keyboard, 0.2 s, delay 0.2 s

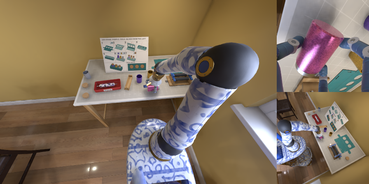R 116 582 470, -3 96 28, -8 -28 96, 68, tips 0 -45 147, 34 20 146, -36 22 146. Base. Camera 643, 0 82 58, 100 0 0

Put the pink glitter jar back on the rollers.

> d33 r23 w15 l1 x15
